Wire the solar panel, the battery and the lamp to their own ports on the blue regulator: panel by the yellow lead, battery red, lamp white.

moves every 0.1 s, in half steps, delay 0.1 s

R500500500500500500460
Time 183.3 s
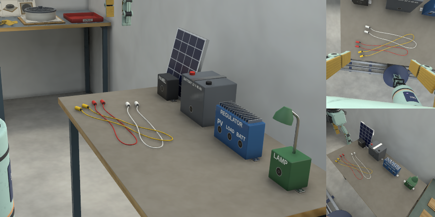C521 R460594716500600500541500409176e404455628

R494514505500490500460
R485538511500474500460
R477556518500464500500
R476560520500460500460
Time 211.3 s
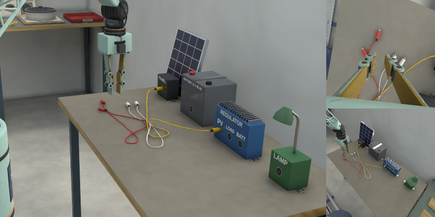C521 R453673748500600501577499564028e420498680

R472516473498462499500
R472516473497462501500
R472518473499462502500
R472518471499468502500
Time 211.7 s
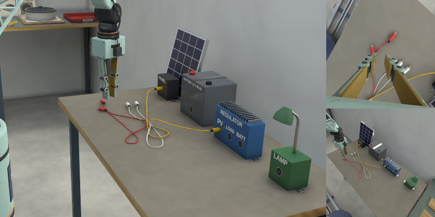C521 R447676743500600500556499583028e417496680

R474518475499478502500
R483512486499490502500
hold
hold
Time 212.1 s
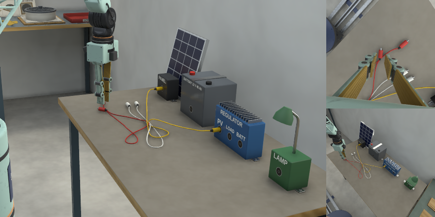C521 R443680738500600500544500590028e416496680

R500500500
R500504500
R500520500500498500500
R500538500500496500500
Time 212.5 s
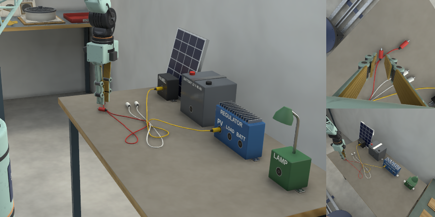C521 R443680738500600500544500590028e417497680

R500546500
R500536500
R500518500
hold
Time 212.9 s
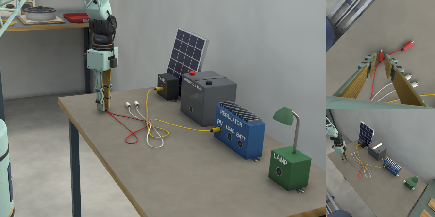C521 R443688738499600500543500590028e418502684

hold
R500500500500500500472
hold
hold
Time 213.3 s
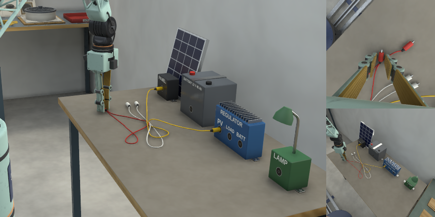C521 R443688738500600500543500590028e418502684

hold
hold
hold
hold
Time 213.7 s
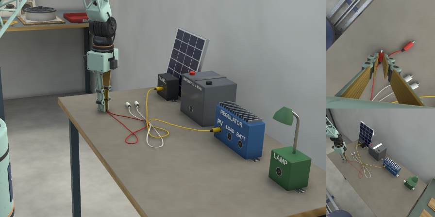C521 R443688738500600500543500590015e418502684

hold
R505472496
R514446487500502500500
R532438468500516500500
R552458453500530500500
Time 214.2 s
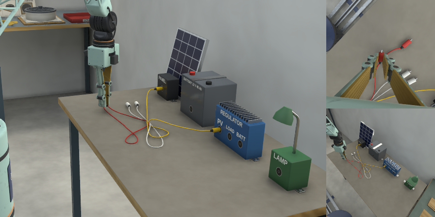C521 R446680735500600501546499589015e418495678

R565476441499538502500
R569486436497540501500
R569494436498540499500
R569498436497540498500
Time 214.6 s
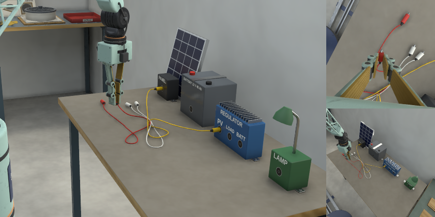C521 R460676723499600501569500572015e428491669

R569496436497540498500
R570496437497540498500
R570496434498540499500
R570496434498540499500
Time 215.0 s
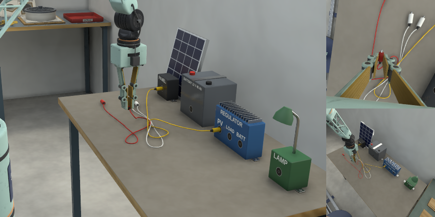C521 R474675709499600501587500549015e438490660

R570496434498540499500
R569496436497540498500
R569498436497540498500
R569498436497540498500
